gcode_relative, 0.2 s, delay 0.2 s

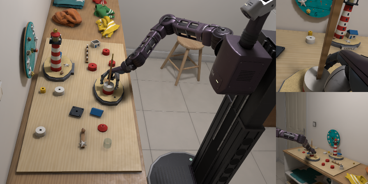R 566 -194 79, 24 43 -87, 87 -49 0, 68, tips 12 -1 105, 20 80 105, 5 80 105, -9 34 55, -18 33 49. Base. Camera 710 952 1032, -20 -74 -64, -98 11 17

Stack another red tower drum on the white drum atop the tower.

G91 G1 X-3.1 Y-24.1 Z15.6 A0.0 B0.1 C-1.5 S66.9
M100 (thumb) 0.0 1.5 0.0
M100 (middle) 0.0 -1.6 0.1
M100 (little) 0.8 0.0 1.0
